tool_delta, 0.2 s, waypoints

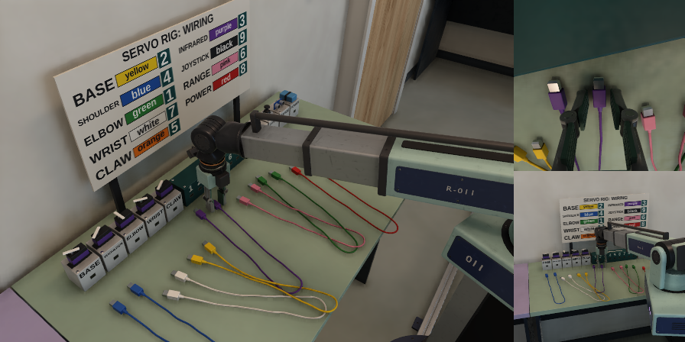R -106 791 786, 0 100 0, 73 0 69, 28. Base. Camera 1608, 0 65 76, 100 -1 0

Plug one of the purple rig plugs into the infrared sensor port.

R500500500500500501472 B500500500
